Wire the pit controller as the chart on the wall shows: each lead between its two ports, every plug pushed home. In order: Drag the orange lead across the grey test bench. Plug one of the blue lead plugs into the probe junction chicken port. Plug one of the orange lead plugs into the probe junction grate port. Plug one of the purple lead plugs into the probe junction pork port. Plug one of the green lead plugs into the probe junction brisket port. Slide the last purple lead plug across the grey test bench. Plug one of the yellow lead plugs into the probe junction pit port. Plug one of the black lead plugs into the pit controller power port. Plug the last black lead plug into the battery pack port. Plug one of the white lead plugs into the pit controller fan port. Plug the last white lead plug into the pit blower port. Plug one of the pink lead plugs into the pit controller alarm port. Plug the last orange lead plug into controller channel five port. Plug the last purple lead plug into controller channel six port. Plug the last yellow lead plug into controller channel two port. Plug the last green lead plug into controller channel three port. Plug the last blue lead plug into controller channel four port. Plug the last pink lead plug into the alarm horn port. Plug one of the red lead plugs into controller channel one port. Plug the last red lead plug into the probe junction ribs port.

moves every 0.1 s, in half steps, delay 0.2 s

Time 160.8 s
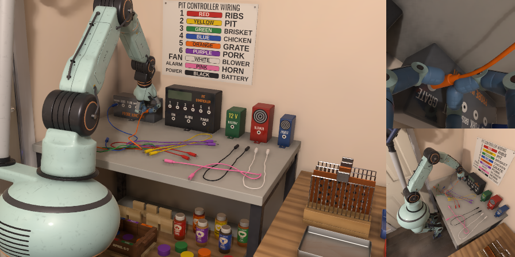C518 R455619681500590544400499502008t500484637i508508630m496507631e440512585

R507494523
R507494523
R507494523
hold
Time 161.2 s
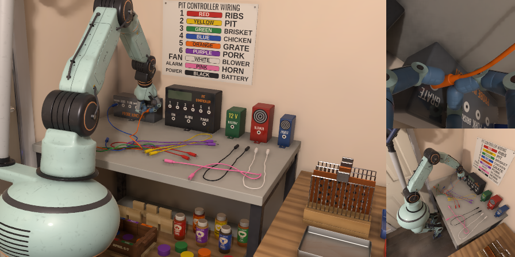C518 R455619681500590544400499502009t500484637i508509630m496508631e440513586

hold
hold
R504494517m508490491
R502494511t500510492i494493496m502493496
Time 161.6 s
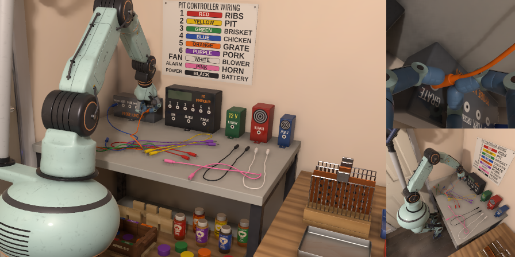C518 R455619681501590544400499502009t500484636i508509630m496508631e440513586

R501494504t500500496i504499501m493501500
R499496498t500495496i510502502m487504502
R496496495t500495496i511503502m488504502
R495500491t500495498i511502502m491503502
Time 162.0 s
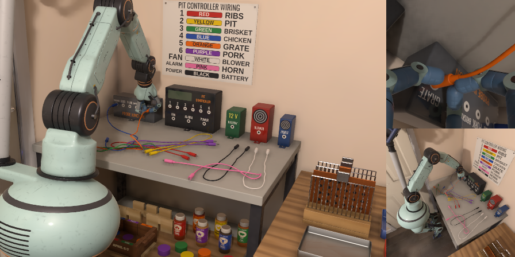C518 R455619681501589545400500502009t500483636i508509630m494507631e440512585

Rt500498500i508501502
Ri506500501m498500500
hold
Rt500501500
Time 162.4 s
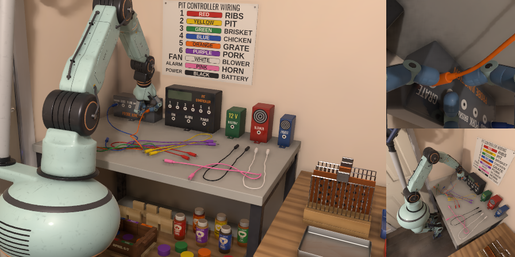C518 R454618680501589546400500502028t500478632i519512632m482511633e439511584

R500496497i500499500
R505476485
R516454470i498499500
R537448452500504500500
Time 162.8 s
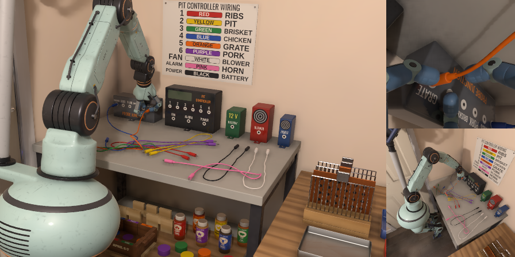C518 R454618680501589545400500502029t500479633i522512633m482511633e439511584

R557456440497510500500i497499500
R569470440492524499500
R575482440485540498500
R573492444480552496500
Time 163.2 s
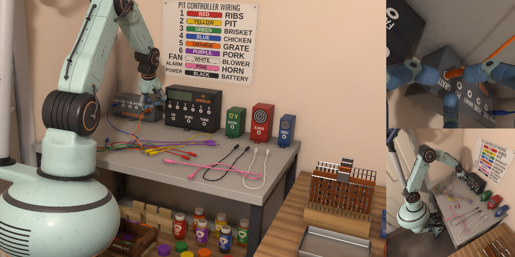C518 R462608670502589545400500505028t500479633i521511633m482511633e440503574

R572498448476558497500
R570502452476558500500
R573508453474558501500
R573512453474558504500
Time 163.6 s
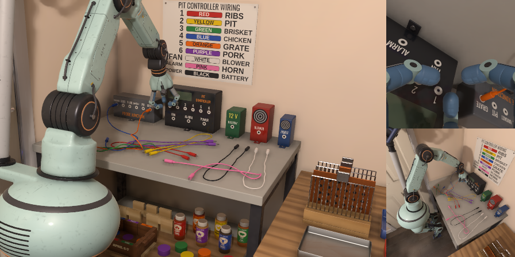C518 R478606657517594529408504539027t500479633i519510633m482511633e442501570

R571516454476558505500
R574520454478558508500
R574524454479558510500
R574530454481556511500
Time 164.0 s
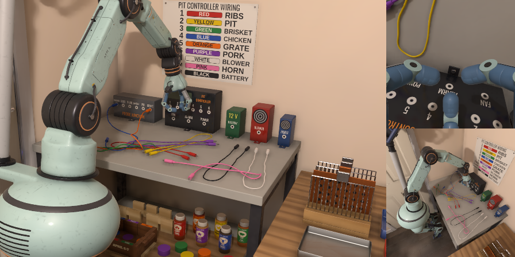C518 R494608646521598503433512573027t500479633i519510633m482511633e448507575

R573538455484554512500
R570548455489546509500
R567558458494536505500
R548560469498520501500
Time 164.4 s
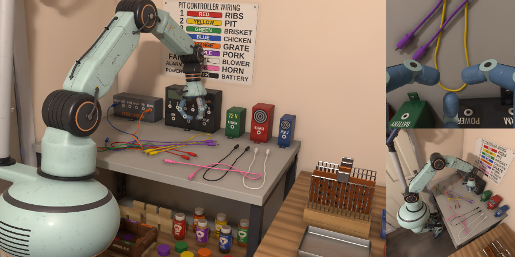C518 R510615636509598483467519593027t500479633i519510633m482511633e460517581

R525556483
R509534492
R502510499499500498500
hold
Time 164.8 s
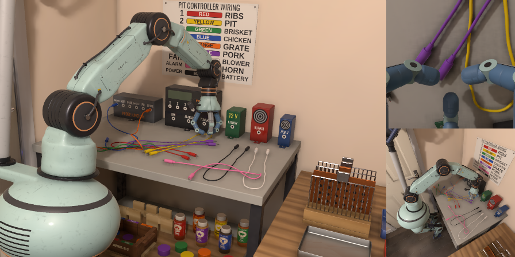C518 R520627629503598480483521596027t500479633i519510633m482511633e469526583

R498500501
R499502498
R498506494500502500500
R498512491
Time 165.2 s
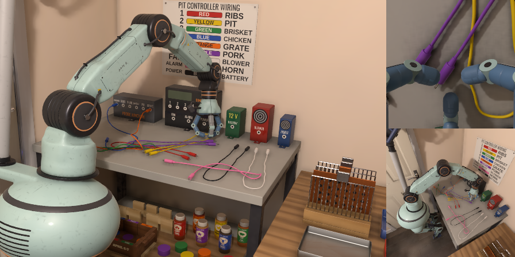C518 R521629628503598479484521596027t500479633i519510633m482511633e469527583

R499518493
R500522497
R500518500
R500512500i499501500
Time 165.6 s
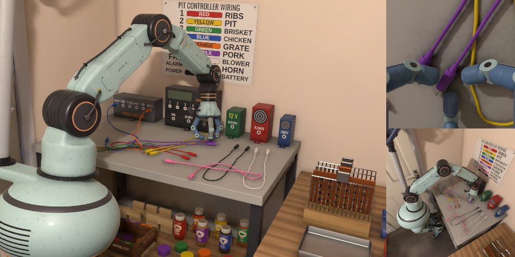C518 R520631627503598479485521596027t500479633i519510633m482511633e469527583

hold
R502508499
Ri500503502
hold
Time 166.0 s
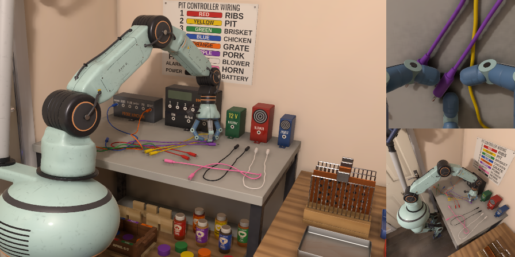C518 R520633627503598479484521597026t500479633i519509631m482511632e470528584

Rt500505500i496501502m504498500
R502504499i497500502
R502502499i501502502m504498500
Rt500504500m504497500
Rt500504500m504497500
Rt500501500m504497500
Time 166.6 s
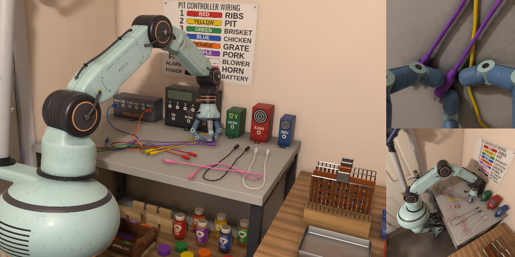C518 R520633627503598479484521597019t500484632i517509631m486509632e470528583

Rt500503498i495498499m505497497
Rt500507495i489495495m510493492
Rt500511492i485492491m514491488
Rt500511493i488494493
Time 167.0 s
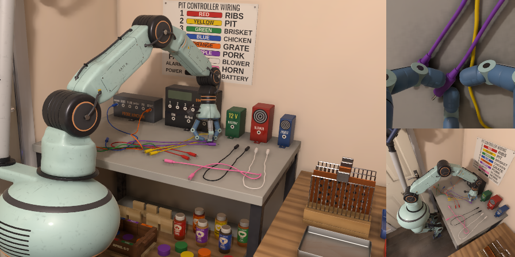C518 R520633627503598479484521597015t500485632i516508631m489508633e470528583

hold
Rt500509495i494495497m506491494
Rt500508496i496496498m503492496
hold
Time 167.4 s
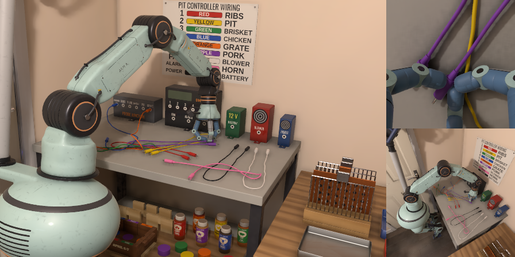C518 R520633627503598479484521596008t500486632i510508629m496509630e470528584

Rt500509496i495495497m504492495
hold
hold
R500496500
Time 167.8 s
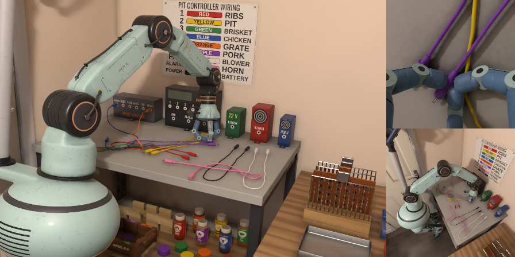C518 R520633627503598479484521596008t500487632i510508630m496509631e470528584

R500476500
R498450501
R494420505
R485404510500498500500
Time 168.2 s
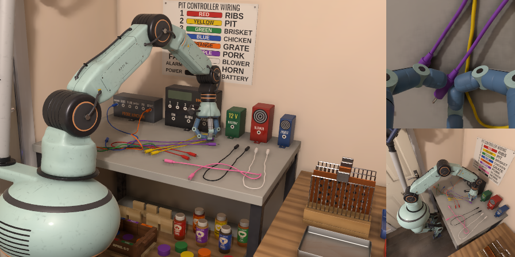C518 R520629627503598479484521596008t500487633i510508630m496509631e469527583

R466406522500490500500
R447416533500480500500t500510494i493494495m506490493
R427438545500468500500t500511493i492493494m507489492
R414460551502460499500t500510494i493494495m506490493
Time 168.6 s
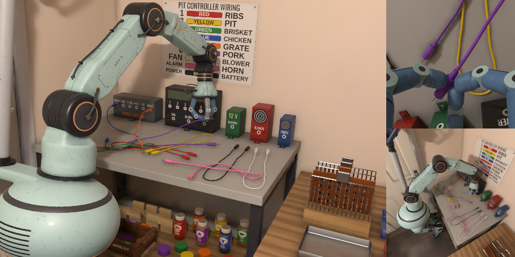C518 R515610630505598480479521596008t500487633i510508630m496509631e464518579

R407476554506454498500t500509495i495495496m504491494
R405488556510450496500t500510494i494494495m505491493
R405496556512448495500i493493494m507490492
R405502556515450495500t500512492i491493492m508489490
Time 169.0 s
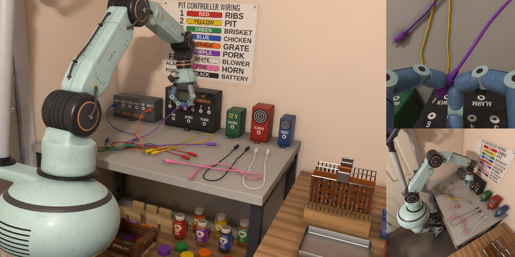C518 R496602642512598485451519585008t500487633i510508630m496509632e452511579

R407508557516450497500i491492492
R408510556517450498500
R410514555517450501500
R411518556518448503500
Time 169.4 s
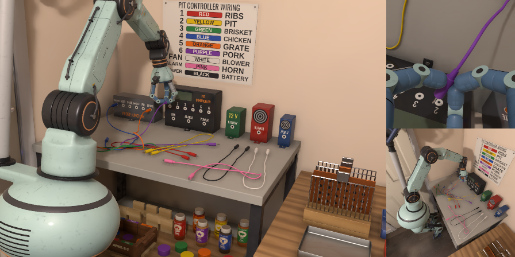C518 R475602655519598502422513562007t500487633i510508630m496509631e442507578

R412522558518448506500
R414524556518450506500
R415530558517454507500
R416536559514462507500
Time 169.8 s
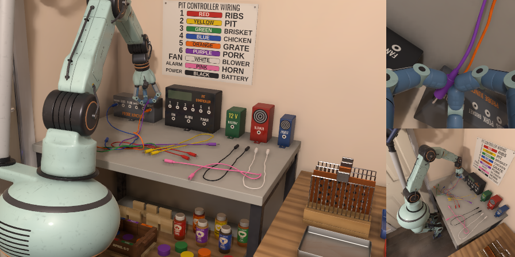C518 R455606668512597521404506528007t500487633i510508630m496509631e436506578

R423542561511474506500
R431550558510484505500
R453552546505492503500
R472548532
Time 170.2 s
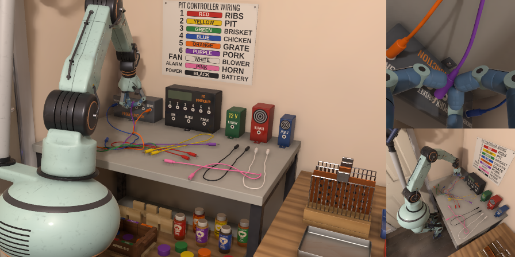C518 R437615681502595531400501504007t500487633i510508630m496509631e432511585

R490528516
R498510504t500509495i494494496m504491494
hold
hold
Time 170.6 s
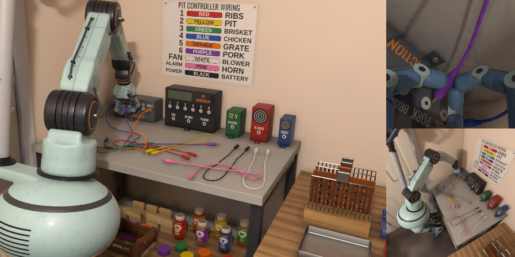C518 R432622687500595532400500501007t500487633i510508630m496509631e430518592

Rm505491493
hold
hold
R503500503
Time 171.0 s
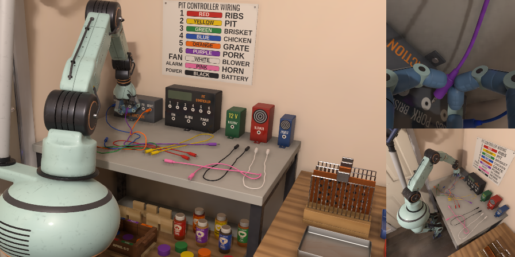C518 R432623687500595533400500501007t500487633i509508631m496509632e430518593

R505498509497500500500
R506498513
R505500512
R505500509
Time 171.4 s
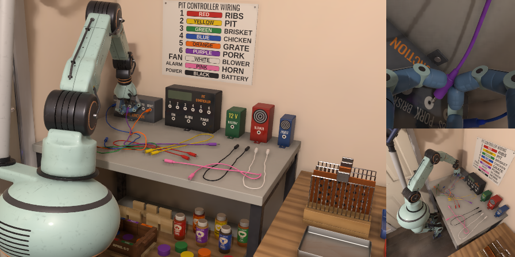C518 R433622688500595531400500501007t500487633i509508631m496509632e430519593

R502500506
R502500506500500500500
Rt500510494i493494494
Rt500511493i492493492m506489491
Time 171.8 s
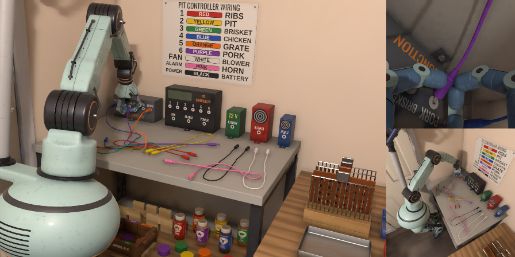C518 R433622690500595531400500501008t500487633i510508631m496509632e430521594

Ri490492490m507489490
Rt500512492i489492490m508488490
hold
hold
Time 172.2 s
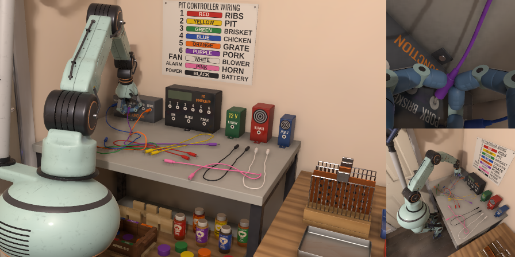C518 R433622690500595531400500501008t500487633i510508631m496509631e431521595

hold
hold
R500498503
R497498503503500500500
R494496502508500501500
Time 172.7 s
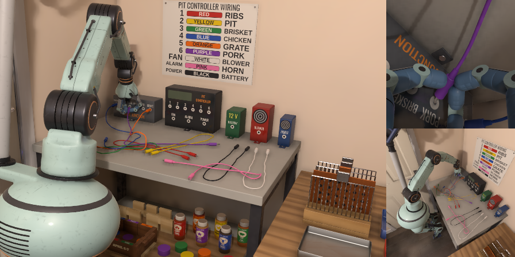C518 R434622690500595531400500501008t500487633i510508631m497509631e431521595

R493492504513500499500
R488488505516500500500
R485486507517500498500m506489492
R485486510517500498500
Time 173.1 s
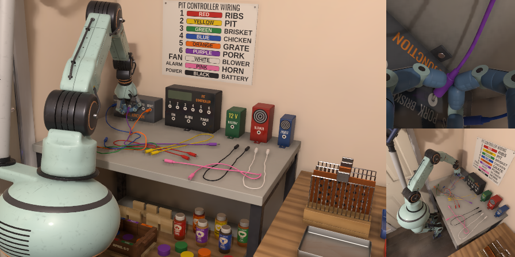C518 R433622690500593537400500502007t500486634i510507631m497509631e430519593

R488484513516498500500
R490486516511498501500t500516488i491492491m505491493
R496488520507498499500i492493492m505491494
R500490521
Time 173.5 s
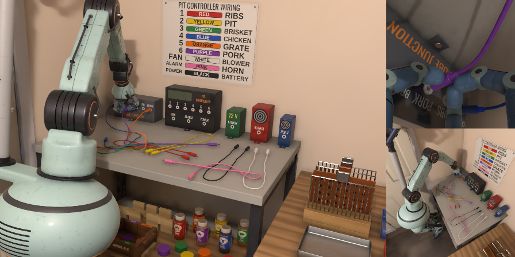C518 R430620690501589546400500502008t500483636i509507630m497507630e429516590

R503492521i492493493m508491492
R505494524
R506494529
R508494530
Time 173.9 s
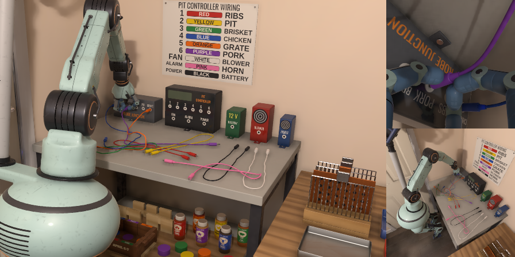C518 R430620691501588547400499502008t500483637i509508629m497507629e429516591

R511494531
hold
hold
hold
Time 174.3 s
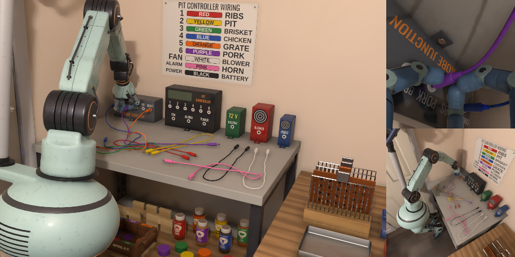C518 R431620692501589547400499502011t500483637i512510629m499508628e430517591

R503494521
R499492517
R496488514
R495486512
R496486517
